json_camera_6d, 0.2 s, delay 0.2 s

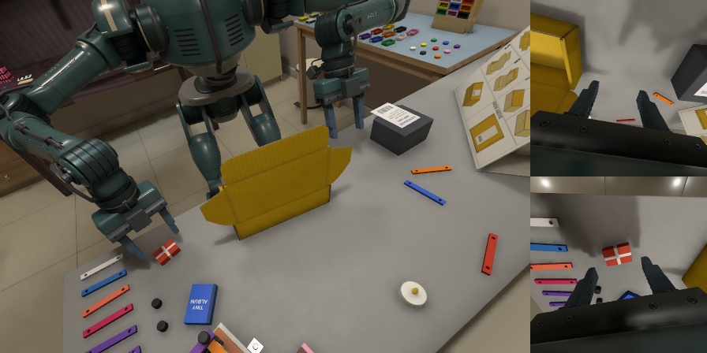R -225 133 523, 22 74 63, 70 -57 42, 69. L 191 -113 589, 26 87 43, 92 -36 17, 60. Base. Camera 1198, -14 -68 -72
{"right": {"position": [-0.225, 0.133, 0.523], "rotation": [-0.675, -0.349, 0.650, 0.703, -0.572, 0.423], "gripper": 0.069}, "left": {"position": [0.191, -0.113, 0.589], "rotation": [-0.299, -0.347, 0.889, 0.918, -0.358, 0.169], "gripper": 0.060}, "base": [0.000, 0.000, 0.000]}

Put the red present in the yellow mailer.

{"right": {"position": [-0.222, 0.155, 0.546], "rotation": [-0.684, -0.342, 0.645, 0.694, -0.577, 0.430], "gripper": 0.060}, "left": {"position": [0.191, -0.113, 0.589], "rotation": [-0.299, -0.347, 0.889, 0.918, -0.358, 0.169], "gripper": 0.060}, "base": [0.000, 0.000, 0.000]}
